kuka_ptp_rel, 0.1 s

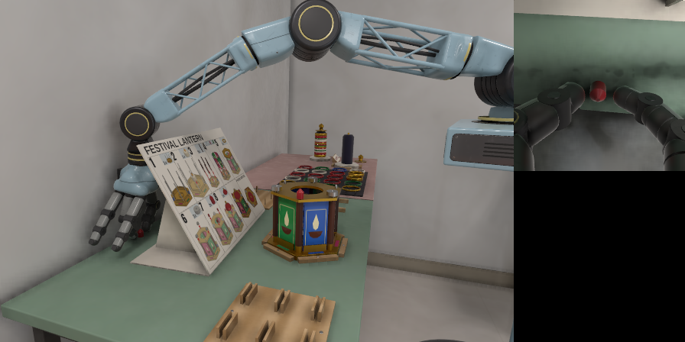R joints -31 73 9 50 -13 52 -66, 825 524 24, 10 3 -99, -29 96 0, 27, tips 0 -26 176, 30 124 158, 0 24 178, -30 124 157. Torso joints 563. Camera 108 1027 357, 55 -81 -21, -83 -57 0

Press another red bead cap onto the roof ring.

PTP_REL {A1 0.03, A2 -0.21, A3 0.00, A4 0.32, A5 -0.01, A6 -0.11, A7 0.02}
GRIP(18.8)
SET_thumb({thumb_x 0.0, thumb_y 3.0, thumb_z 0.0})
SET_middle({middle_x 0.0, middle_y -2.0, middle_z 0.0})
